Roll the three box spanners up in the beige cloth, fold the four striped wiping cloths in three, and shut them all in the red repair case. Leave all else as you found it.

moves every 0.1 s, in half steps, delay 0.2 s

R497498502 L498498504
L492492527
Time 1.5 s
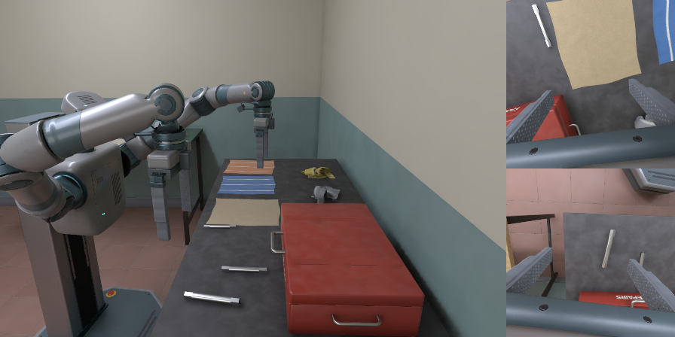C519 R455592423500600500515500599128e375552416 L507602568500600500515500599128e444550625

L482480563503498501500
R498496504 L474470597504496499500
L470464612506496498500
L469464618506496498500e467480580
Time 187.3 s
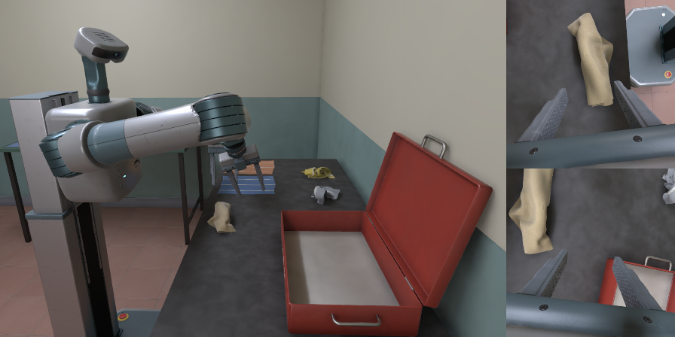C519 R492621538521593532597477504077e482537435 L468630578502594466400501496079e431587674

R406556568508492526504 L489532473490492500500
R405554570508492526500e520564559 L491520480493494500500
R408550565507492524500e517560556
R435534544507494517500e509546535
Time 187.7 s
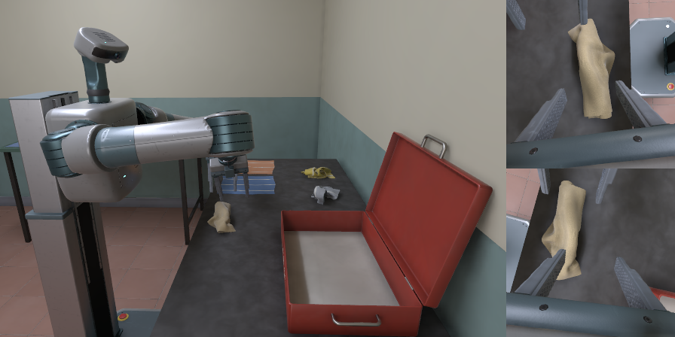C519 R474632551502593537599494508084e486547444 L467636573504592461400500490084e428590674

R466518521e505526514
hold
R494498499501500502500
hold
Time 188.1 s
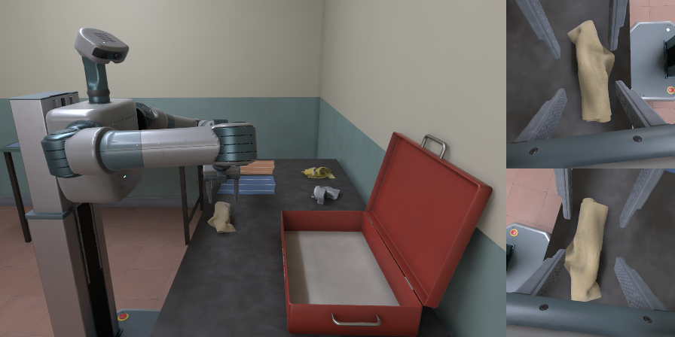C519 R468636556496592539599500510084e487553449 L467636573504592461401500490084e428590674

hold
hold
R499498498
hold
R502500499
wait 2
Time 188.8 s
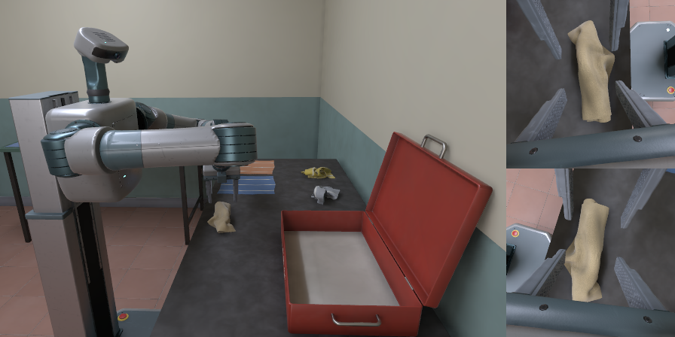C519 R468636556496592539599500510084e487553449 L467636573504592461401500490084e428590674

hold
hold
R495514479494500499496 L492532496510500500492
R495532460492500498500 L487566495518500502500
R496546445487500499500 L487594495518500502500
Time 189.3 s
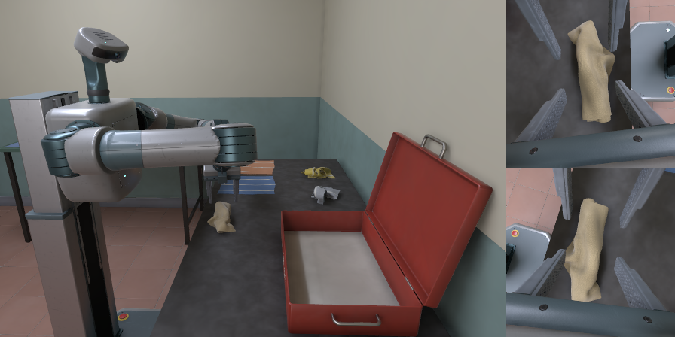C519 R468636556496592539599500510084e487553449 L467636573504592461401500490084e428591674

R496552445487500499496 L492594496
R497566461490500500500 L496574498
R495578479e503546505 L497548499
R497568492 L500528500
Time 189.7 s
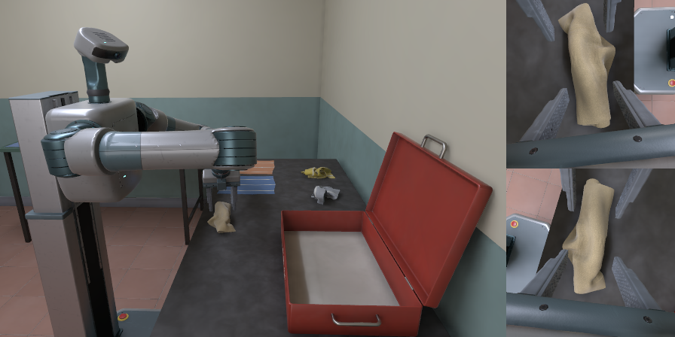C519 R468644547497595532599500510076e487557446 L465651572503595469401499490076e430599670

R498546497499500498500 L499520498
R499528498
R499520498
hold
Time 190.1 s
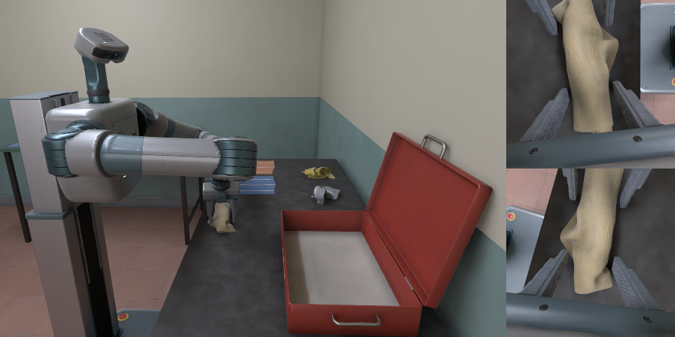C519 R468655546497595531599500510076e487563447 L465657573503595469401500490076e428601670

R499506498
hold
hold
hold
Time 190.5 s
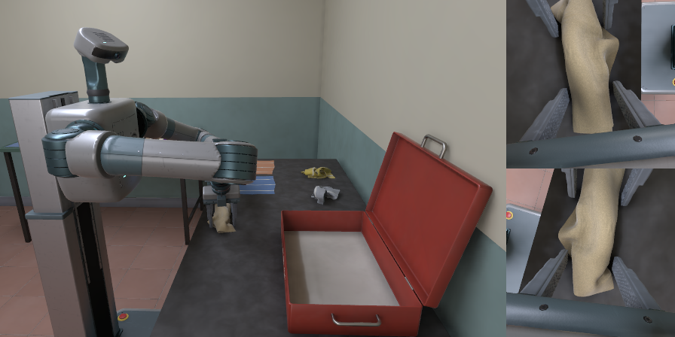C519 R468657546497595530599500510076e487564447 L465657573503595469401500490076e428601670

R497498499500500500497 L499498498500500500497
hold
R497498499500500500497 L499498498500500500497
hold
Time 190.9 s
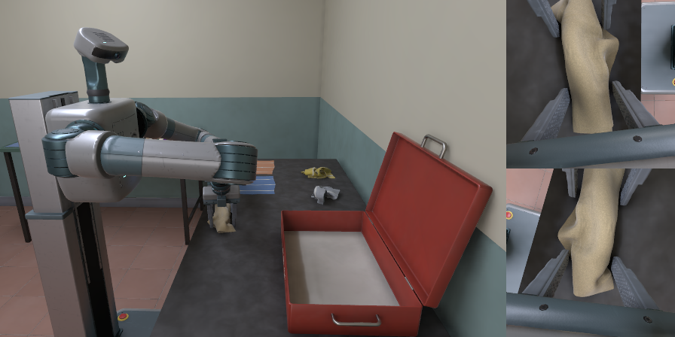C519 R468657546497595530599500510073e487564447 L465657573503595469401500490073e428601670

R499498498500500500497 L497498499500500500497
hold
R499498498500500500497 L497498499500500500497
hold
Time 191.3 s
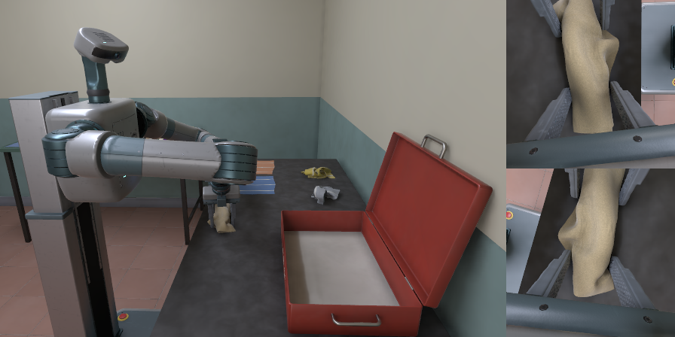C519 R468657546497595530599500510067e487564447 L465657573503595469401500490068e428601670

R498498497502500499497 L499498498502500499497
hold
R496498498500500500497 L499498498500500500497
R497498499
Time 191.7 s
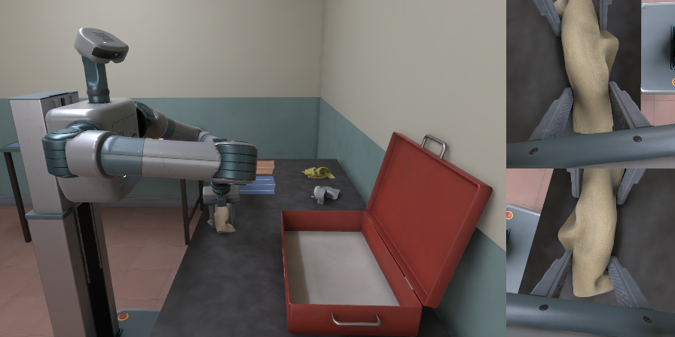C519 R468657546497595531599500510061e487564447 L465657573503595470401500490062e428601670

R497498499500500500497 L499498498500500500497
hold
R499498498500500500497 L498498497500500500497
hold
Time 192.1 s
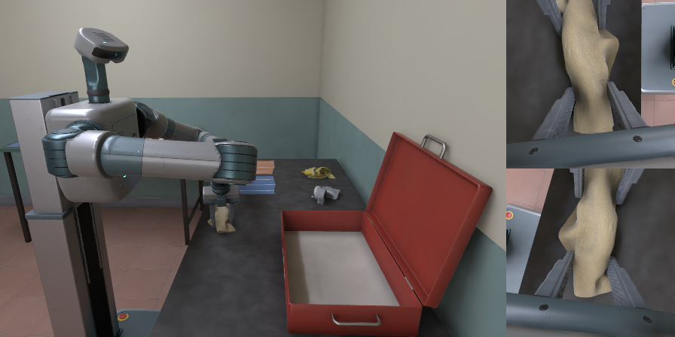C519 R468657546497595531599500510055e487564447 L465657573503595469401500490056e428601670

R499498498500500500497 L497500499500500500497
hold
R499498498502500499497 L497498499500500500497
hold
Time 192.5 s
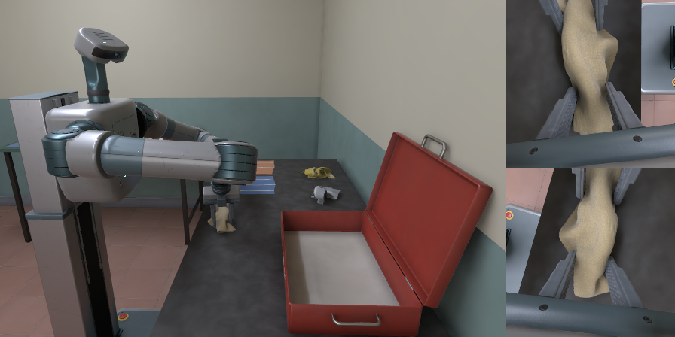C519 R468657546497595530599500510049e487564447 L465657573503595469401500490050e428601670

R499500498500500500497 L498498497500500500497
hold
R497498499500500500497 L499498498502500499497
hold
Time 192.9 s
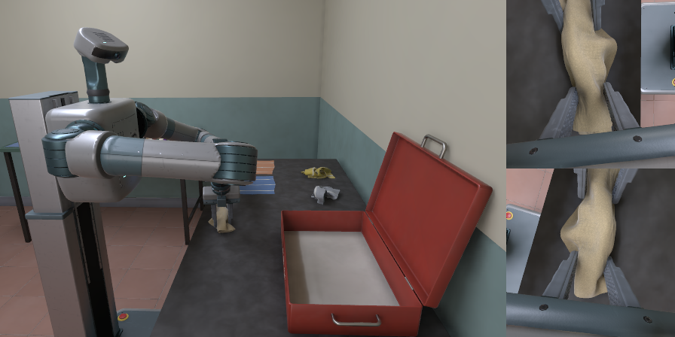C519 R468657546497595531599500510043e487564447 L465657573503595469401500490044e428601670

R497498499500500500497 L499498498500500500497
hold
R499498498500500500497 L499498498500500500497
hold
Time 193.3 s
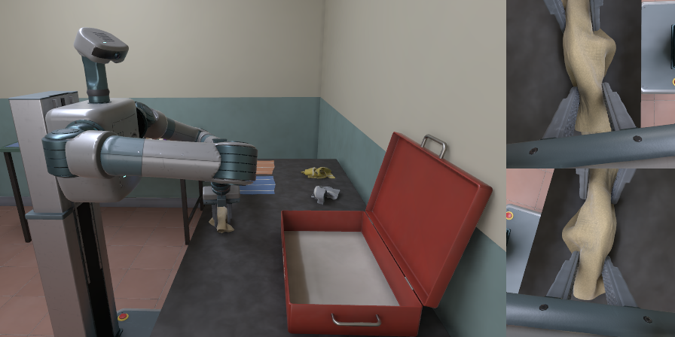C519 R468657546497595531599500510038e487564447 L465657573503595469401500490039e428601670

R499498498500500500497 L497498499500500500497
hold
R499500498499500498497 L497500499500500500497
hold
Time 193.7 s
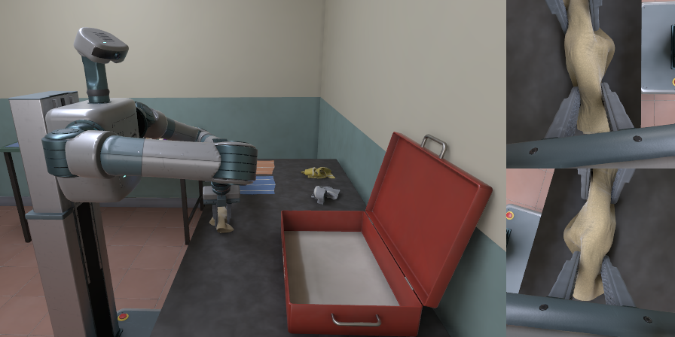C519 R468657546496595531599501510034e487564447 L465657573503595469401500490036e428601670

hold
hold
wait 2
R499492498 L499492498
R499484498 L499484498
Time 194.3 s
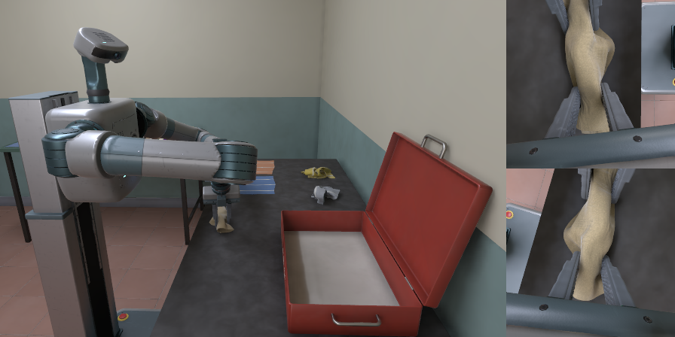C519 R468657546497595530599500511034e487564447 L465657573503595469401500490035e428601670

R499478498 L499478498
R499476498502502499497 L498474497500500500497
R498470497502502499497 L499468496
R498462494500502500497 L502462492499502498497
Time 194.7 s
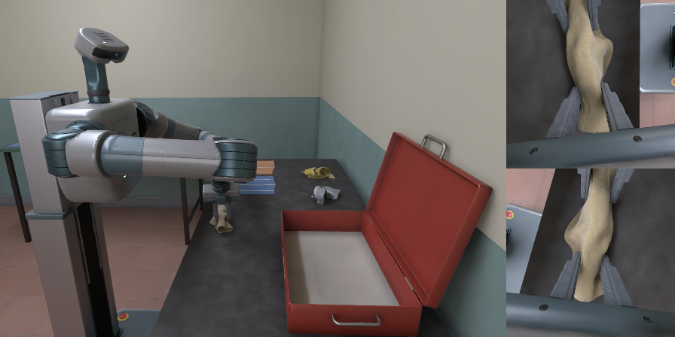C519 R468654546497595530599500510029e487562447 L465654573503595469401500490032e429600670

R499456491500502500497 L504456492
R502456492500502500497e498466489 L503458491500504500497
R500470493500502500497e498474494 L503468493
R499484496500502500497 L499484496500502500497
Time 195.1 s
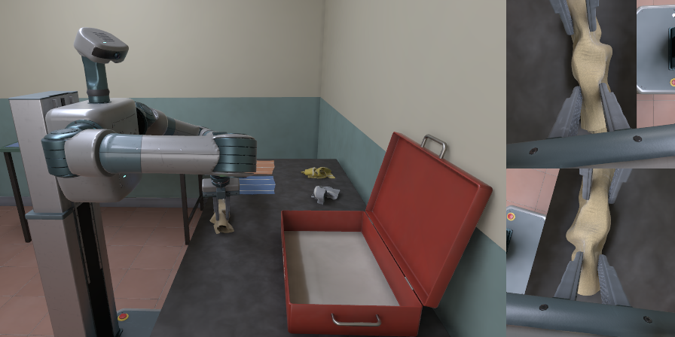C519 R468648545498595531600500509025e487558445 L466648572503595469400500491027e432598670

R498494497500500500497 L499494498
R497498499500500500497 L497498499500500500497
R497498499500500500497
R499498498500500500497 L499498498500500500497
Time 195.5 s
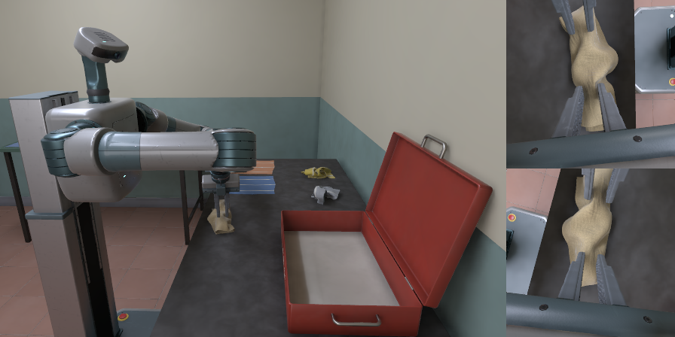C519 R468646545498595530600500509017e486556445 L466646572503595469400500492021e433598669

R498500497500500500497
R499498498500500500497 L499498498500500500497
R497498499500500500497
R497498499500500500497 L497498499500500500497
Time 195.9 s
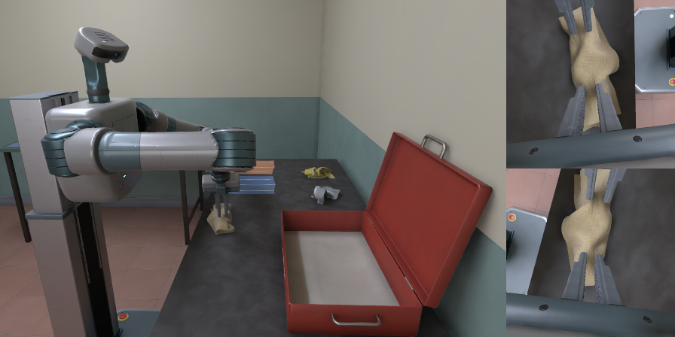C519 R469646545498595530600500508011e486556445 L466646571503595469400500492015e433598669

R497498499500500500497
L496498498500500500497
R499498498500500500497
L499498498500500500497
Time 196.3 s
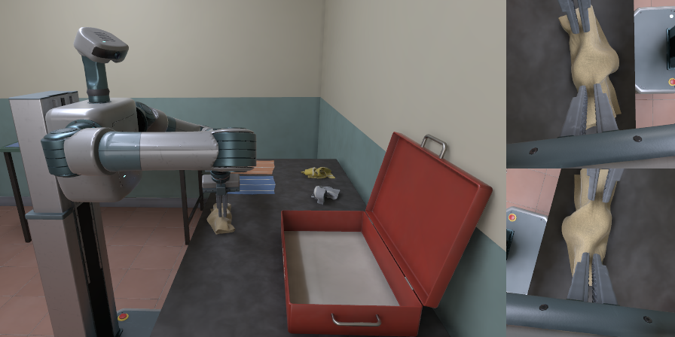C519 R468646545498595530600500508006e486556445 L466646572502595469400500492009e432598669

L499498498
L499498498502500499497
hold
hold
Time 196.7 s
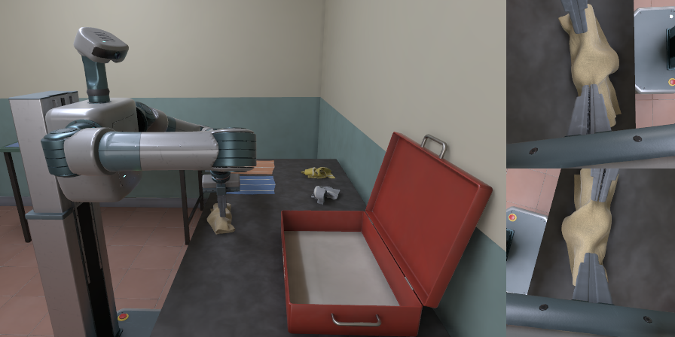C519 R469646545497595530600500509000e486555445 L466646572502595469400500492000e433598669

L499498498500500500500
hold
R497490499502500499540 L498490501500500500540
R498462501502500499540 L500462507500498500540
R499430503500498500540 L501428516500498500540
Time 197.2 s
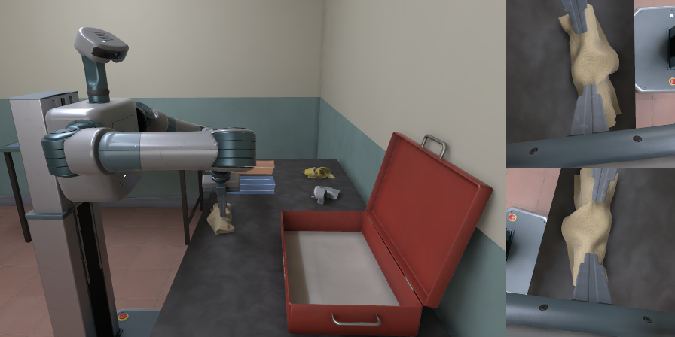C519 R469646545498595530600500508000e486555445 L466646572503595469400500492000e433598669

R499406506500498500540 L505404521500498500540
R499404506500496500540e492434498 L503404522500498500540
R498432504500498500528 L501434516500498500520
L500466507
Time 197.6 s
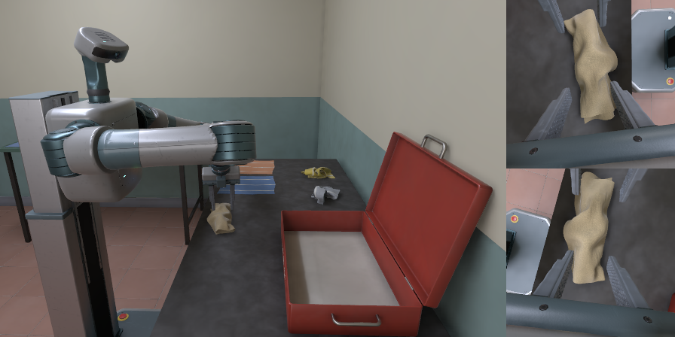C519 R469635545498595531600500509082e485547444 L467635574503595469400500491092e434590671

hold
hold
hold
hold
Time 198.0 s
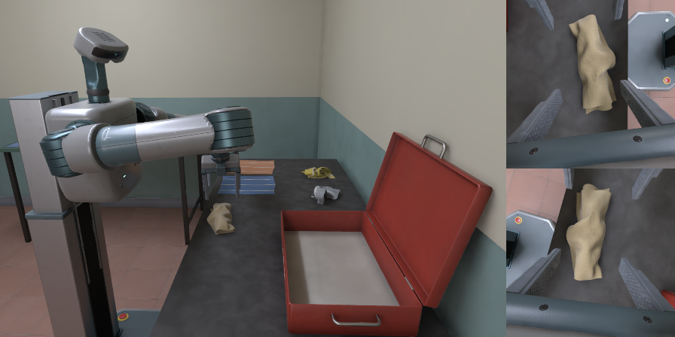C519 R469629546497595530600500510100e485543444 L467629576503595469401500490100e434588672

R499500498
Re502502499 Le500496500
Re503500501 L499500498e497492499
Re503496501 Le494488499
Re504494502 Le493486500
Re504494502 Le490482500
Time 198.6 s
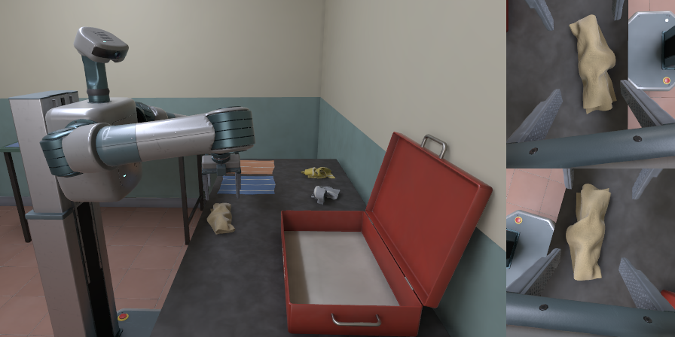C519 R469629546497595530600500510100e485543445 L467629576503595469401500490100e434587672

R497500499e505492504 Le488478501
Re505490504 Le487474499
Re505488504 Le487474499
Re504490502 Le487474499
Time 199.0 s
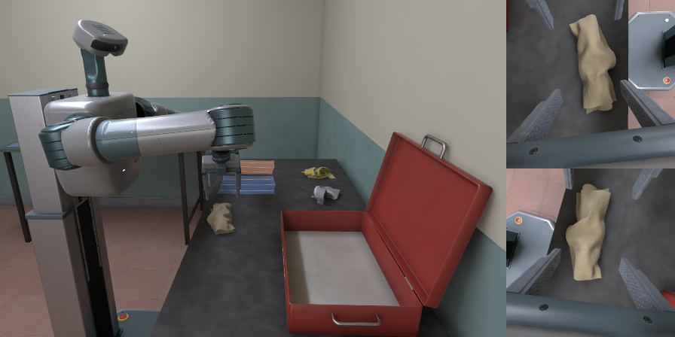C519 R469629546497595530600500510100e486541445 L467629576503595469401500490100e432583672

Re504490502 Le487474499
Re502490503 Le487472499
Re502488503 Le489472498
Re502488503 Le489472498
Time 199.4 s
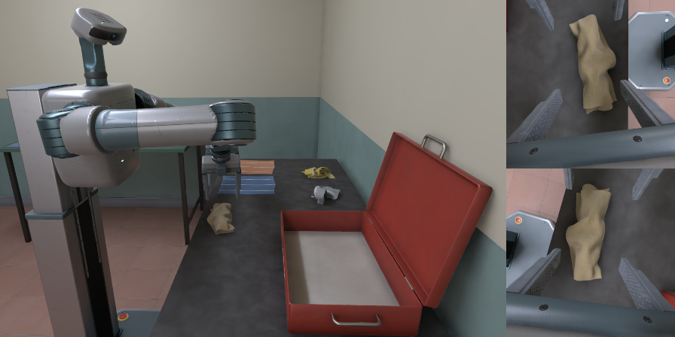C519 R469629546497595530599500510100e486539446 L467629576503595469401500490100e429579672

Re501488502 Le491472497
Re501490502 Le491472497
Re499488503 Le491474497
Re499490503 Le491474497
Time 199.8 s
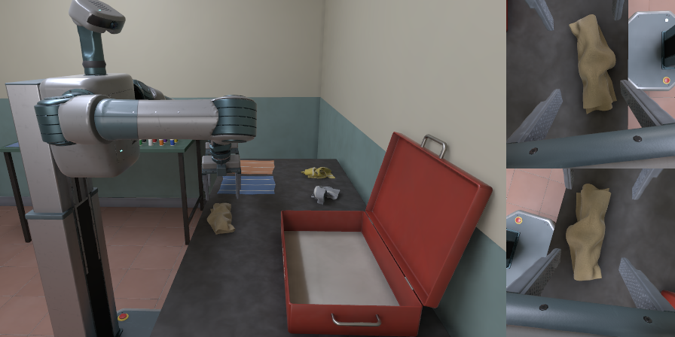C519 R469629546497595530600500510100e487537447 L467629576503595469401500490100e427574672

R499496498e499488503 Le492474496
Re499490503 L499496498e492478496
Le495486496
hold
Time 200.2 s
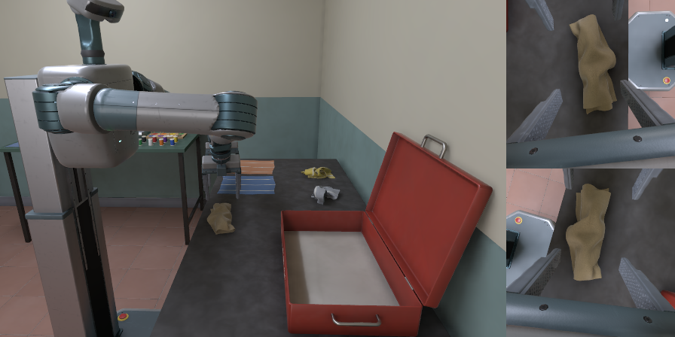C519 R469629546497595530600500510100e487535447 L467629576503595469401500490100e426569672

L496498498
hold
hold
hold
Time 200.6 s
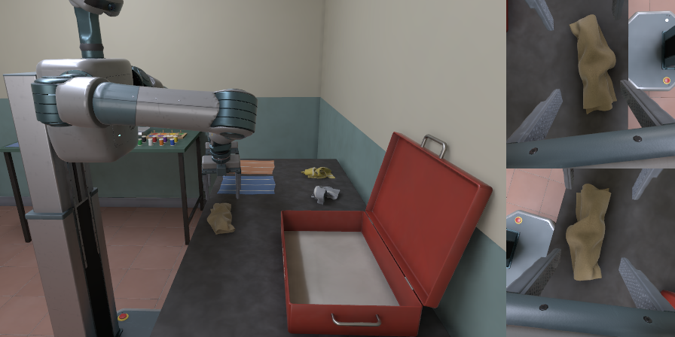C519 R469629546497595530600500510100e487535448 L467629576503595469401500490100e425568672

R498498497 L499496496
R501498494 L501496494 B499501500
R503498491 L503498491 B497503500
R507498488 L505498489 B496505500
R507496486 L507498486 B495506500
R510498483 L510498483 B494507500
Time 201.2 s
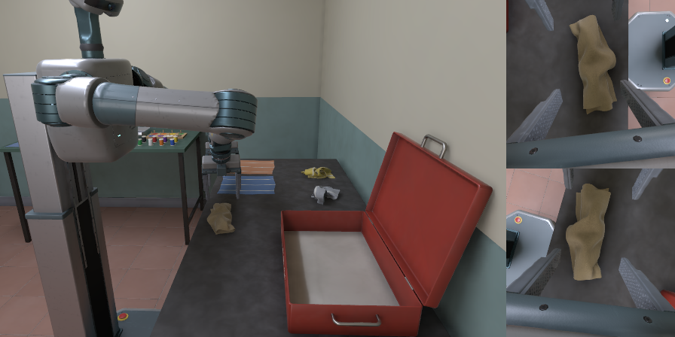C519 R469629546497595530600500510100e486534448 L467629576503595469401500490100e425569672

R511498478 L514498478 B493508500
R515498475 L515498475 B493509500
R515498473 L518498473 B492509500
R520498472 L520498472 B491510500
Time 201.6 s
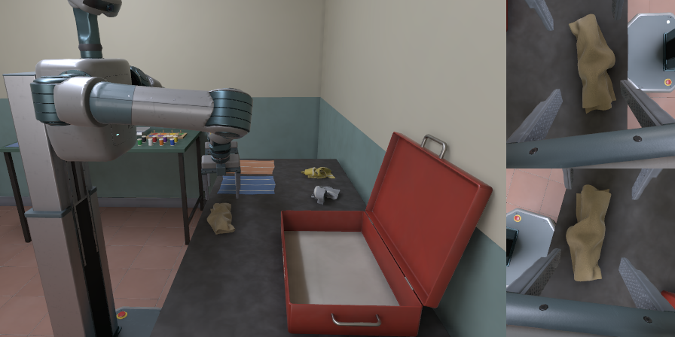C519 R469629546497595530600500510100e483534448 L467629576503595469401500490100e426572672

R520498469 L520498469 B490511500
R522496468 L519496468 B490512500
R522498465 L522496465 B489513500
R524498464e492492467 L525496466 B489513500
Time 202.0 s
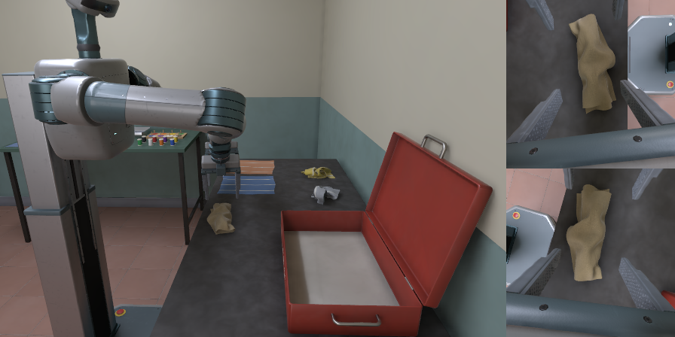C519 R469629546497595531600500510100e478533447 L467629576503595469401500490100e427575673

R522498465e493490471 L525498466 B489513500
R522498465e492490467 L522498465 B490512500
R522500465e491496470 L522500465 B489512500
R522498465e491494470 L522498465 B489512501
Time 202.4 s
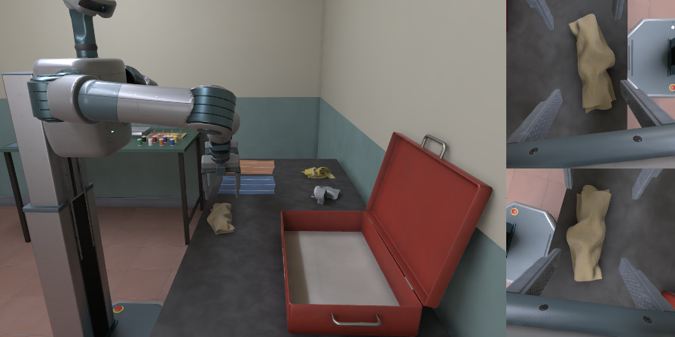C519 R469628547497595530600500510100e472532447 L467628577503595469401500490100e428578673

R521498467 L521498467 B490512500
R520498469 L519498470 B491511500
R520498469 L520498469 B491511500
R518498473 L520498472 B492510500
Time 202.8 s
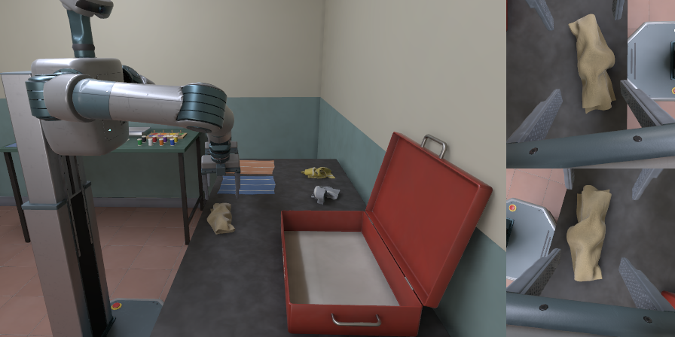C519 R468629546497595531600500510100e467531448 L467629576503595469401500490100e429580673

R515498475 L516498474 B493509500
R514498478 L513498479 B494507500
R511498480 L511498480 B494506500
R509498484 L509496484 B495505500
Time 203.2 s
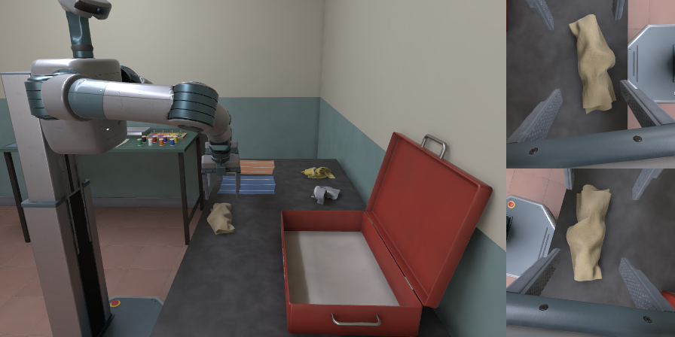C519 R469629546497595530599500510100e462530448 L467629576503595469401500490100e430581672

R505498487 L507496488 B497504500
L504498492 B498502500
hold
L499498496
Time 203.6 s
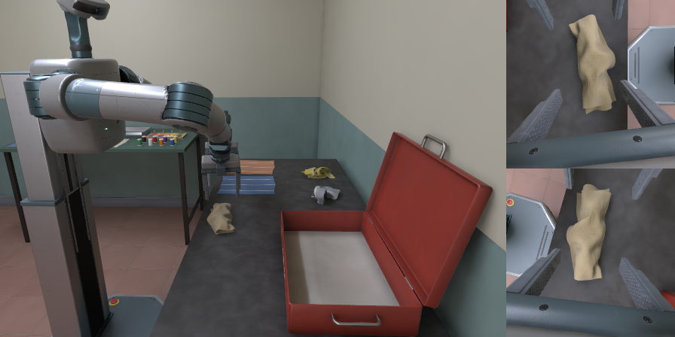C519 R469628546497595530600500510100e460530448 L467628576503595469401500490100e430582672

R498498497
hold
hold
hold
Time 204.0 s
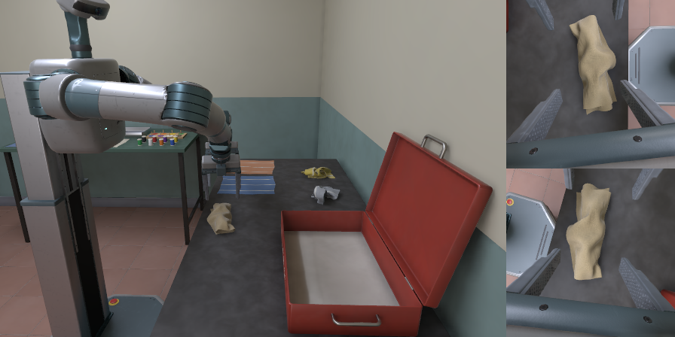C519 R469629546497595530600500510100e460530448 L467629576503595469401500490100e430582672

R467522491492496491475 L465522509510496493475
R437548482485494481460 L434548521520492487460
R412568477479490476461 L407566527526488482460
R412566477480490475500 L408564528528488481483
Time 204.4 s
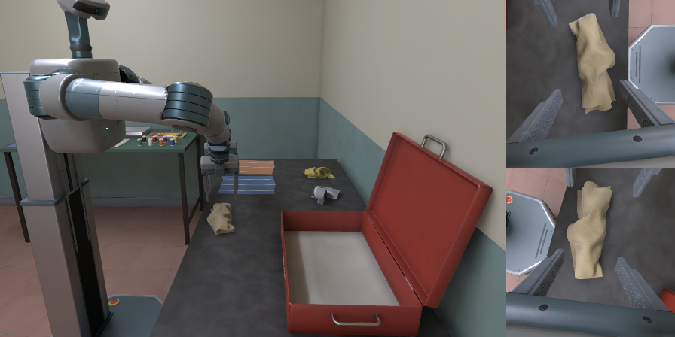C519 R465632544501596527599496512060e461531449 L463632577507596474401503488067e428584672

R438544484486494483500 L433544519520490487500
R469522490
R491506497 L489506502
hold
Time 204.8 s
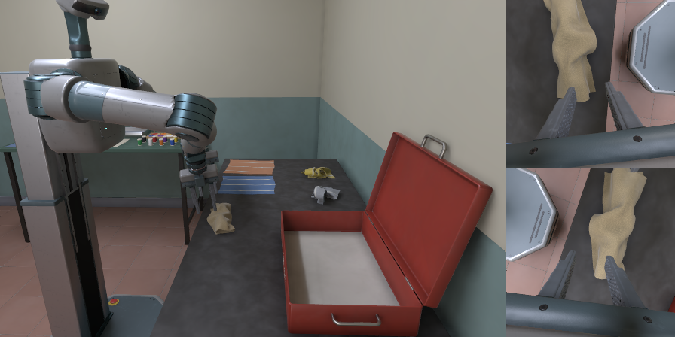C519 R454641541511598518598486516049e462538454 L451641581516598486402514483050e423590671

hold
hold
hold
hold
R497498499 L497500499
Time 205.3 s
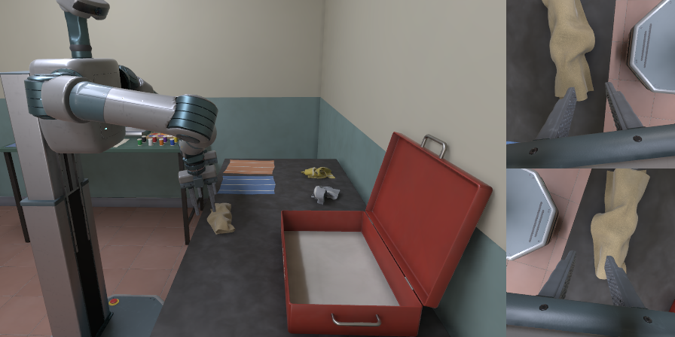C519 R453641541511598518598486516049e462538454 L451641581516598487402514483050e423590671

hold
hold
L508486526497502502500
L520474554492504506497
L530464576487506509500
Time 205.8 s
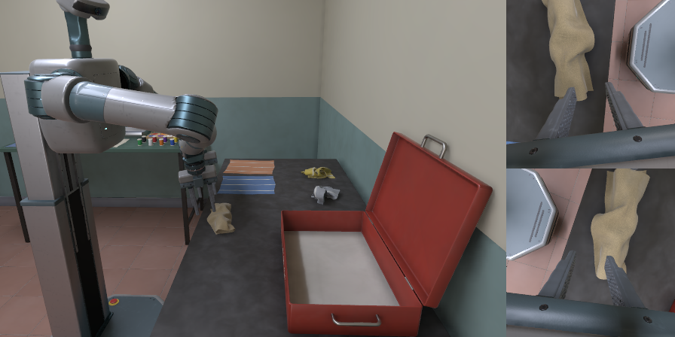C519 R453641541511598518598486516049e462538454 L451641582516598486402513483050e423590672

R498498504498500501493 L529462582485508510500
R499502523495508503500 L529462582484508508500
R499504544490516507493 L531460581484506508497
R498508562488522511500e524504595 L531460581485506510500
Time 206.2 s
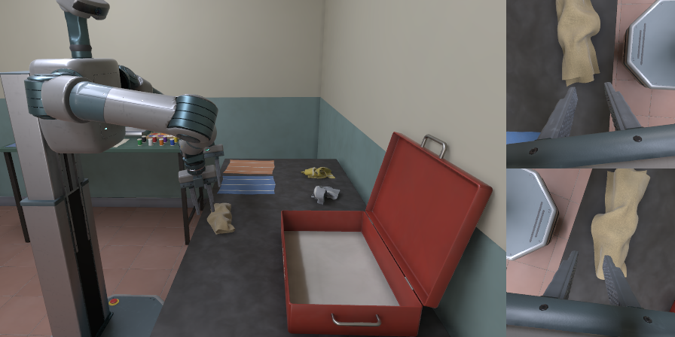C519 R453641542510598517598487516042e462538456 L456635595510597478401507486047e415577687

R499508566485524513492e522504604 L530462576485506510500
R500508568485524513500 L520472554
R497510563486522512500
R496526544491516508500
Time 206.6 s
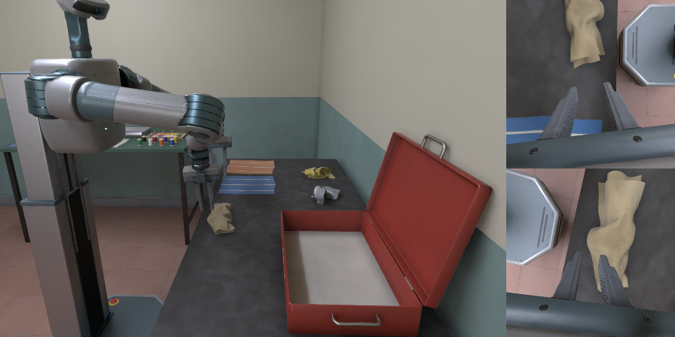C519 R454643553505600508600495503027e466540473 L461629608504595470401501489044e408566697

R497546521
R498562504 L498498497
R499566498
R498552497
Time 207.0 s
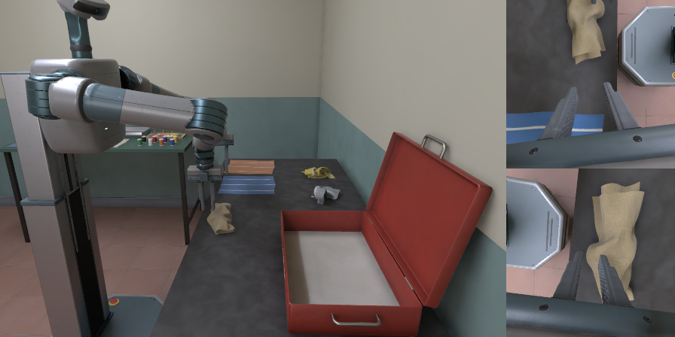C519 R453649559501600503600499496027e466546481 L461628609503595469401500490044e407565697

R499534498
R497520499
R500516500
R499510498
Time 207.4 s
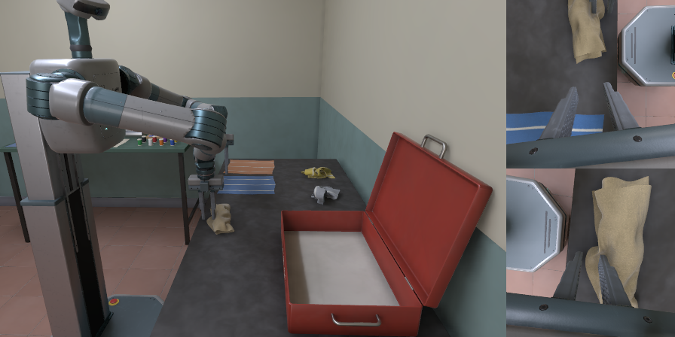C519 R453657559501600503600499496027e465551482 L461629609503595469401500490044e407565697

R499506498500500500495
R499502498
R502502499500500500490
R502502499
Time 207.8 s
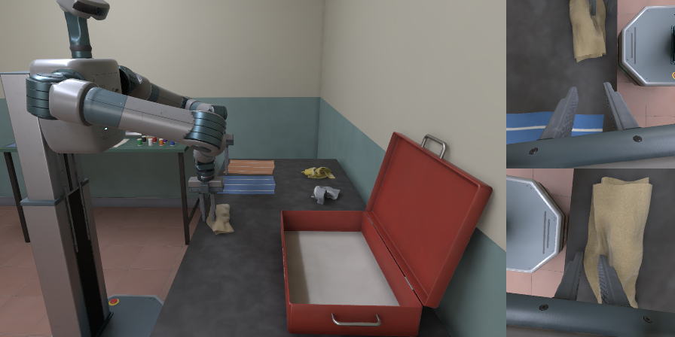C519 R454658559502600503600498496023e464552482 L461629609503595469401500490044e407565697

R503502498501500502494
R503502498e501494502
R505502497501500502495e501496502
R505502497
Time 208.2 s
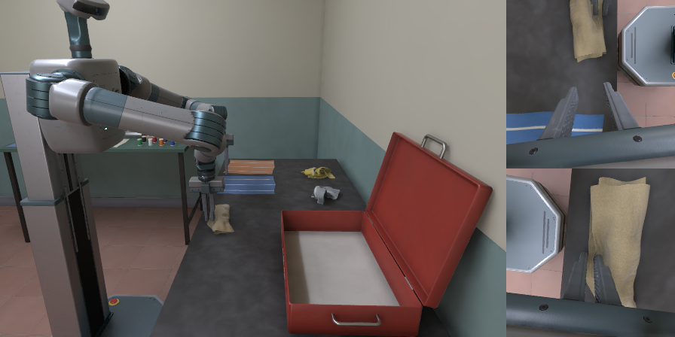C519 R454658559501600503600499496012e465552482 L461629609503595469401500490044e407565697

R507502496500500500495
R508502497499500498495
R507506496
hold
